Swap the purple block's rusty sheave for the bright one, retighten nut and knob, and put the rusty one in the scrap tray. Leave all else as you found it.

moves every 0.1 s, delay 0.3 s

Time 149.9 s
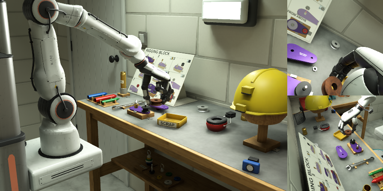C515 R514608629500600501593500538046t521532676i534599678m509599677r486561579l469560572e411503551

R517499480498505499500
R508499490498503499500
R502499496
hold
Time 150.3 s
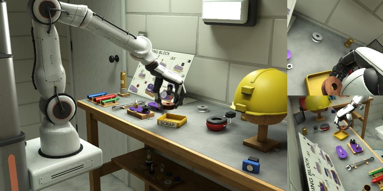C515 R528608613500600501597500523046t521532676i534599678m509599677r486561579l469560572e413503554

hold
R500499500
hold
R499503503
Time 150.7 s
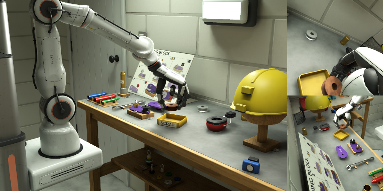C515 R530608610500600500598500520046t520532676i534599678m509599677r486561579l469560572e414503554

R498509507
R498517511
R497524514
R497527512
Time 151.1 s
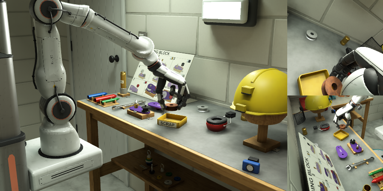C515 R530608610500600499598500520046t520532676i534599678m509599677r486561579l469560572e415503555

R498527506
R499521502
R499514500
R499509499
